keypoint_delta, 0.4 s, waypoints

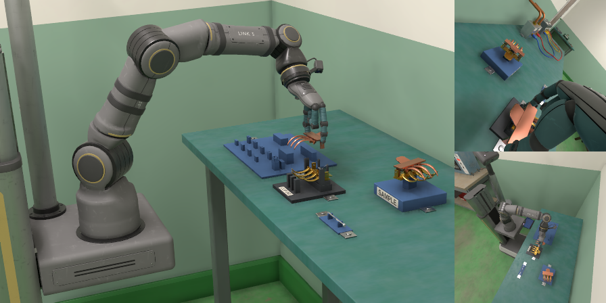R 162 497 1547, 5 100 -4, 33 -6 -94, 44, tips 13 0 105, 12 77 105, 6 38 53. Base. Camera 1399, -2 32 95, 100 5 0

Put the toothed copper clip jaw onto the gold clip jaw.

R508514447493500473483499502t501524499i501476498m500500500 B500500500
